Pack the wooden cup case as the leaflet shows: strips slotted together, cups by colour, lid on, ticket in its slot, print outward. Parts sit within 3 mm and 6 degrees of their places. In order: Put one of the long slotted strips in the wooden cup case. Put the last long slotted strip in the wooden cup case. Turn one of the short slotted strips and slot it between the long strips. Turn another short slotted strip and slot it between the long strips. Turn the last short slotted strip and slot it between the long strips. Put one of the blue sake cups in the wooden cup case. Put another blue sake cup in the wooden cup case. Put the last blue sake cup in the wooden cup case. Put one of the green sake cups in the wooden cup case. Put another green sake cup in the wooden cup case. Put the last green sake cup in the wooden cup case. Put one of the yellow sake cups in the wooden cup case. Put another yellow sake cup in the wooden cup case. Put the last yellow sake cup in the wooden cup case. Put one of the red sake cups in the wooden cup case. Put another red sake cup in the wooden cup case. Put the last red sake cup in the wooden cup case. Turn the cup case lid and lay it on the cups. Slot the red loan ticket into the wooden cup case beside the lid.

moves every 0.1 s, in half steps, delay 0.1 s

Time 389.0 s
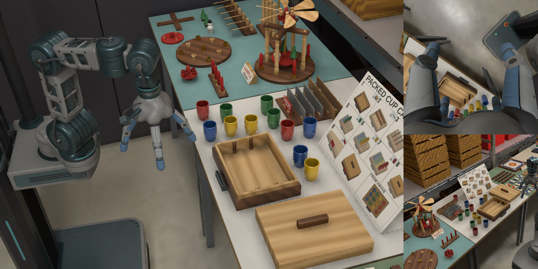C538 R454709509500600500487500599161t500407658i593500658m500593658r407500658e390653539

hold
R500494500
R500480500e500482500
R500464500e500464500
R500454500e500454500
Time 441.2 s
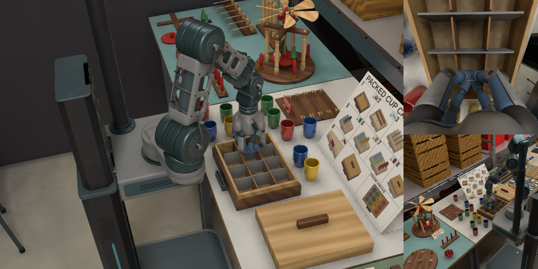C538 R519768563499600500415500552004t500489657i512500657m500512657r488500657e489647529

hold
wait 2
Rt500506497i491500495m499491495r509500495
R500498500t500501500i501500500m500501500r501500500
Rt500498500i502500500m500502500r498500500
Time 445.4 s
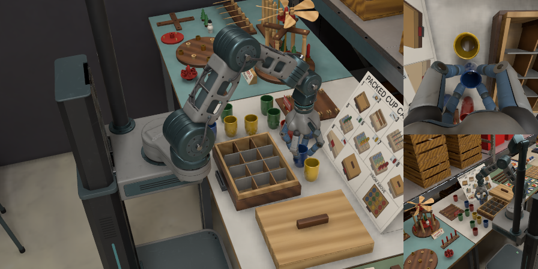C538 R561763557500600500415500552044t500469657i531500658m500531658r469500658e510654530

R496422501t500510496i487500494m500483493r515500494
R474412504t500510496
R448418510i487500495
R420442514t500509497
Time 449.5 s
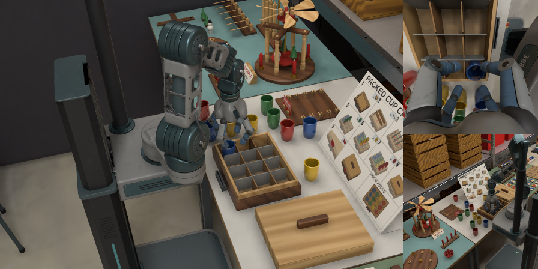C538 R509754569499600502414498551064t500459657i541500657m500541657r459500658e480643522

R597490536499500498500
R599498536
R598500537
R598500537
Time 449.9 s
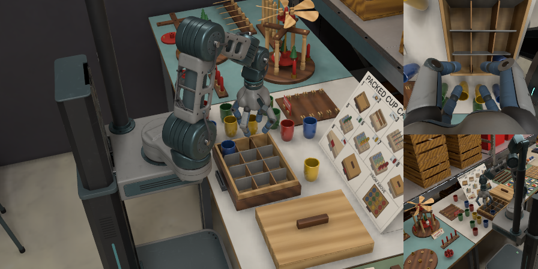C538 R532752577498600501414498551064t500459657i541500657m500542657r458500658e493646532

R598500537e561528543
R598500537497500497500e559532544
R598502534
R598502537
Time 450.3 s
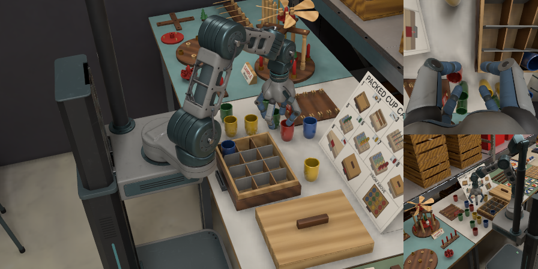C538 R550752584499600500414499551064t500459657i541500657m500542657r458500658e507652541

R598504537
R594508536
R576520530
R552530521
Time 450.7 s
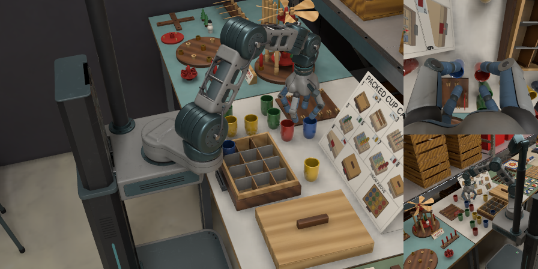C538 R571754592499600500414499551064t500459657i541500657m500542657r458500658e521660550

R529526512
R511512504
hold
R499500498
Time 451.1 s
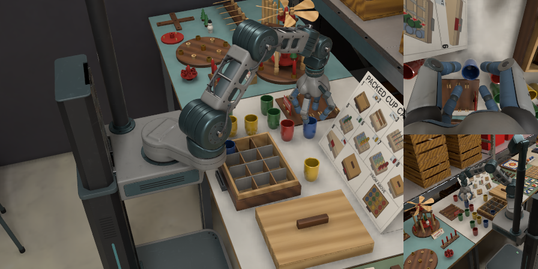C538 R575757593499600500414499551064t500459657i541500657m500542657r458500658e524662553

hold
R500504500t500505500i495500500m500496500r506500500
R500520500
R500536500499502498500t500505500m500496500r506500500
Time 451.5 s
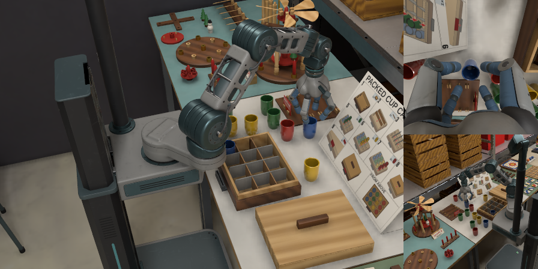C538 R575758593500600500414500551060t500461657i539500657m500540657r461500658e524663553

R501540502t500505500i495500500m500496500r506500500
R501534502t500505500i495500500m500496500r506500500
R500520500t500505500m500496500r506500500
Rt500505500i495500500m500496500r506500499
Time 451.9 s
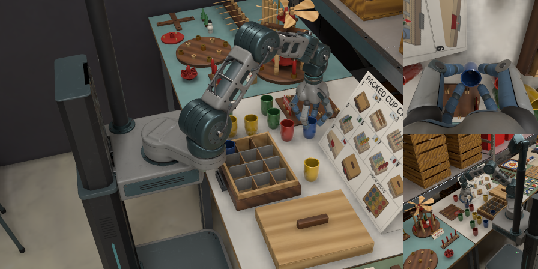C538 R576766593500600499415501552048t500468657i533500657m500535657r469500658e526665555

Rt500505500i495500500m500496500r506500499
R499498498t500499500i500500501m500496500r501500500
R500488500t500502499i497500499m500498499r504500499
R500476500t500506497i491500496m500493497r509500496
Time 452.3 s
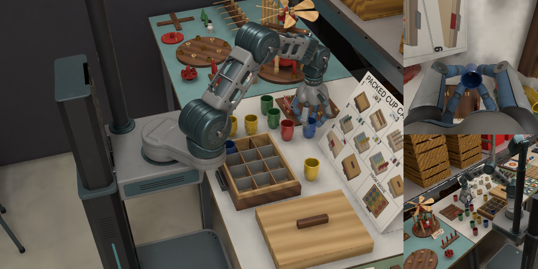C538 R575765593500600499415501552045t500469658i532500658m500533658r470500658e526665555

R500452500t500510496i486500494m500488495r514500494
R499432498i486500494m500487495r515500494e480478483
R486418493e472474477
R468416488
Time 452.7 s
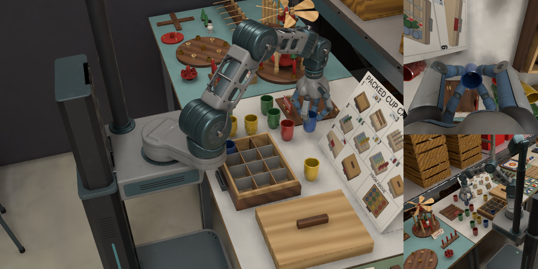C538 R575755593501600500415501552042t500471657i530500657m500532657r471500657e522660551

R441434477
R417460468
R406480462501498502500
R402492460
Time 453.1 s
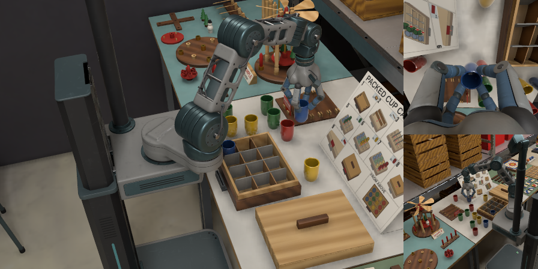C538 R562743588501600500415501552042t500471657i530500657m500532657r471500657e508651542

R402498460
R401500461
R401500461
R402500460
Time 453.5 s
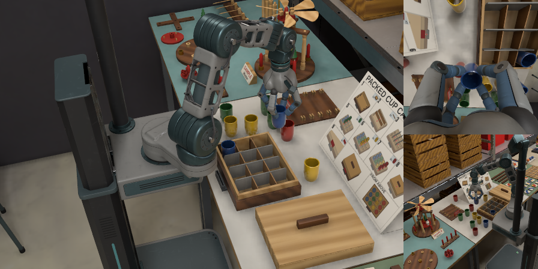C538 R541742580501600500414501551042t500471657i530500657m500532657r471500657e494645531

R405500460
R409504462
R427508470e453496464
R448512479e468500478
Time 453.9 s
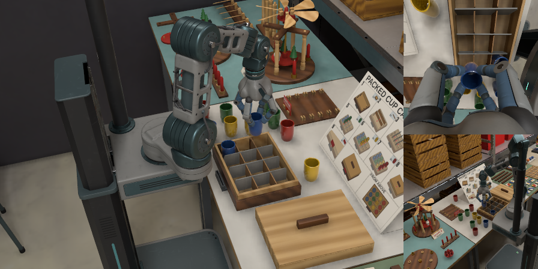C538 R522743572501600500414501551042t500471657i530500657m500532657r471500657e481642521

R472508489e485502489
hold
R500500500
hold
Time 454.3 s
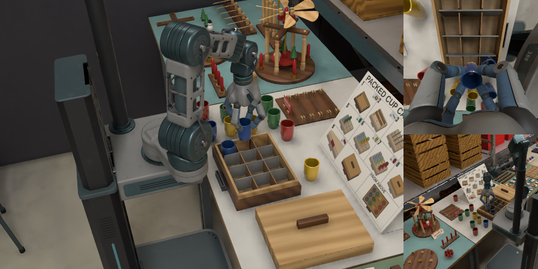C538 R517744570500600500414500551042t500471657i530500657m500532657r471500657e479643520

hold
R503524500498498501500
R504550502500498503500
R504570502
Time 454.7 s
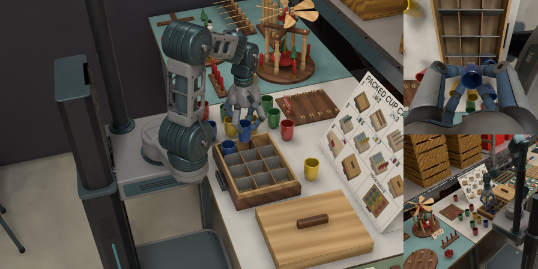C538 R517749570499600500414499551042t500471657i530500657m500532657r471500657e482643523

R500576500
R499568498
R500548500
R500524500
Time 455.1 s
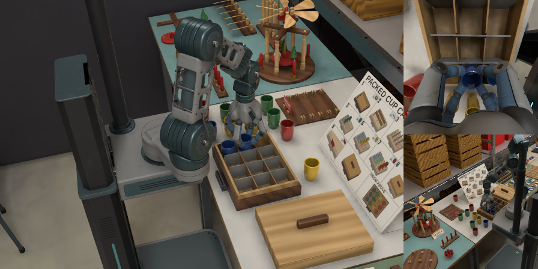C538 R517763570499600500414499551042t500471657i530500657m500532657r471500657e488646530

hold
hold
hold
Rt500506498i490499496m500491497r511499496
R500498500t500502500i497500499m500497499r504500499
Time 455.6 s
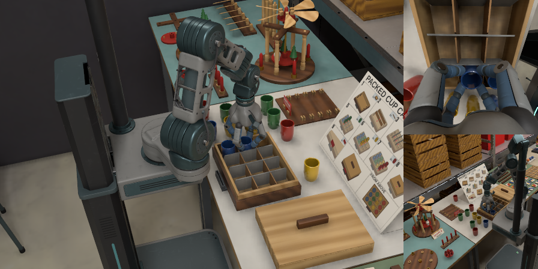C538 R517764570499600500414499551042t500471657i531500657m500532657r471500657e488646531

Rt500499500i501500500m500501500r499500500
R500496500t500497500i503500500m500503500r497500500
R498478504t500495500i505500500m500505500r495500500
R494456511t500489500i510500500m500511500r488500499
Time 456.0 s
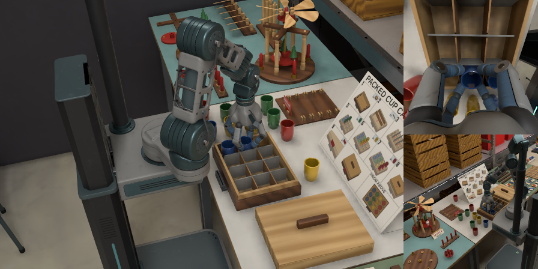C538 R517762570499600500414499551048t500467657i534500657m500535657r468500658e487645530

R476446534t500491500i508500500m500507500r490500500
R457450558
R446468578499500498500
R440486586
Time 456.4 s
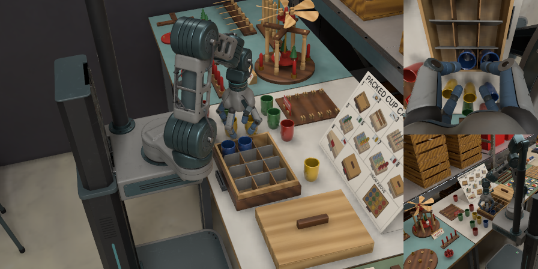C538 R510752581500600500414500551064t500459657i541500657m500542657r459500657e485644529

R438502587e523502557
R441512582e526502564
R457524563e521504561
R471530540
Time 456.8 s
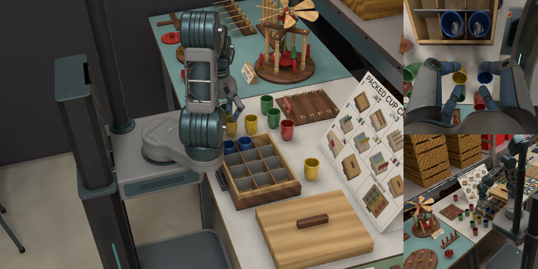C538 R497755598500600499414500551064t500459657i542500657m500542657r459500657e489644542

R486522517
hold
hold
hold
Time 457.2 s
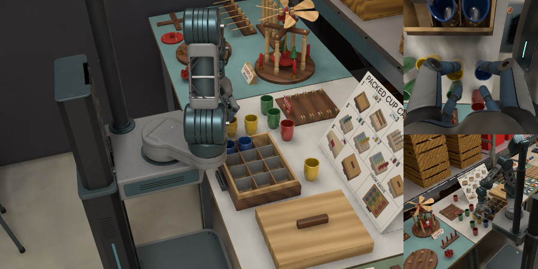C538 R496757599500600500414500551064t500459657i542500657m500542657r459500657e490645545

hold
B499500500
B492500500
B481500500
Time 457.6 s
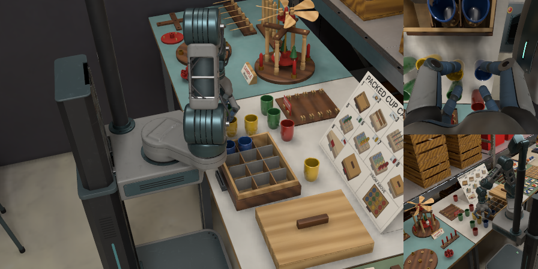C538 R496757599500600500414500551064t500458657i542500657m500542657r459500657e488645545

B474500500
B480500500
hold
hold
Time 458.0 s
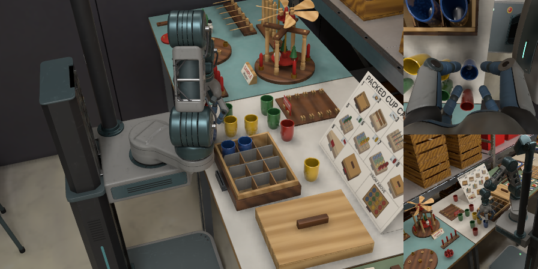C538 R487757597500600500414500551064t500458657i542500657m500542657r459500657e481645543

hold
hold
hold
hold
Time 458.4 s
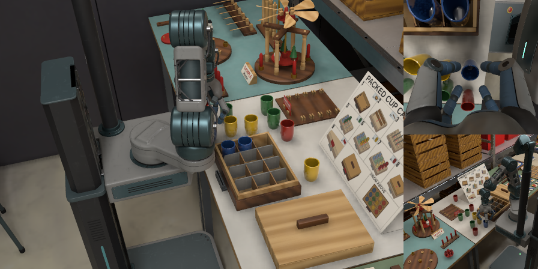C538 R488757597500600500414500551064t500458657i542500657m500542657r459500657e481645543

R501518502t500504500i495500500m500496500r505500500
R501536502
R503542500r505500500
R500534500t500504500i495500500m500496500r505500500
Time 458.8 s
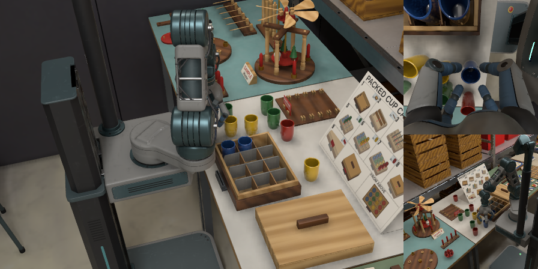C538 R488764598500600500414500551057t500462657i537500657m500538657r463500657e482647547

R500518500t500504500i495500500r505500500
R500506500m500496500r505500500
Rt500504500i496500500m500496500r505500500
R500498497t500504500i496500500r505500500
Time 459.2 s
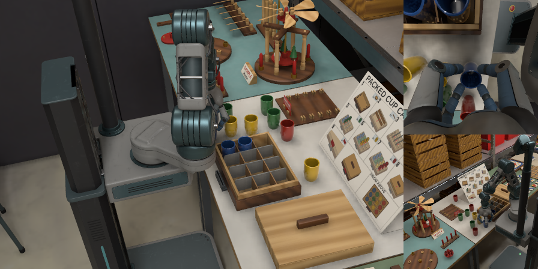C538 R488766598500600500414500551048t500467657i533500657m500534657r469500658e482647549

R500486500i495500500m500497501r505500500
R500470500t500504501i501500500m500497501r500500499
R501444502t500499500m500496500r499500499
R505422496t500500499i496500498m500498499r505500498
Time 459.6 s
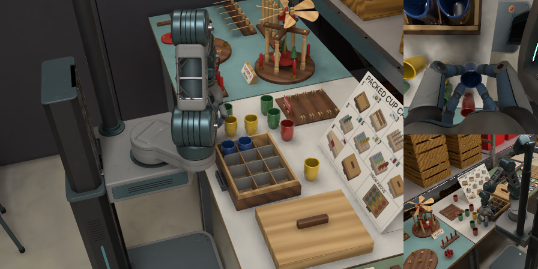C538 R488759598500600500414500551044t500469658i533500658m500532658r469500658e482646545

R525412486t500504498i490500497m500493497r511500497
R550418473t500509497i485500495m500489495r515500495
R577444458t500509497i484500495m500487495r516500495
R593472449
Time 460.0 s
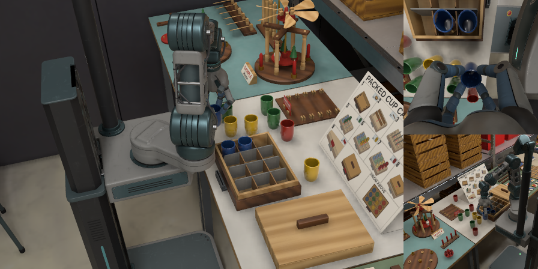C538 R498743592500600500414500551042t500470657i531500657m500530657r471500657e481643532

R601490445
R602498444r515500494
R602502444
R596504446
